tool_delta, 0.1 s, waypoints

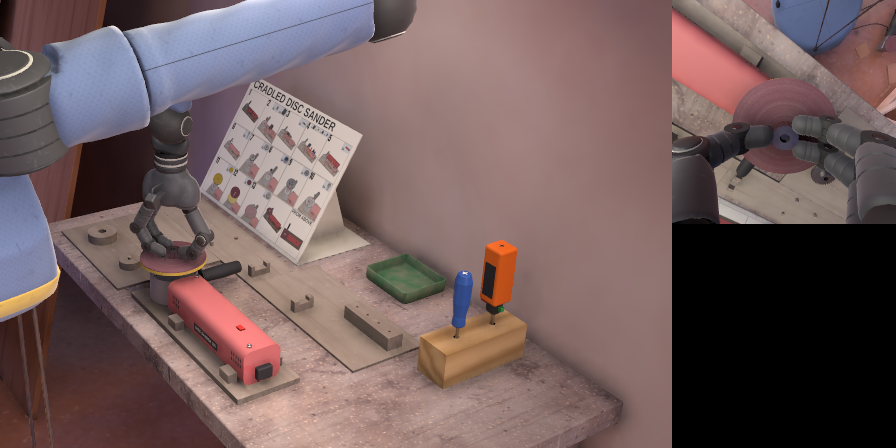R -261 925 1693, 0 100 0, -92 0 39, 19, tips 0 -23 158, 15 18 159, -15 21 160. Base. Camera 1026, 2 45 89, 100 -5 0

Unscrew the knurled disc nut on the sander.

R498501501501500429486t500507497i500496498m500493497 B500501500
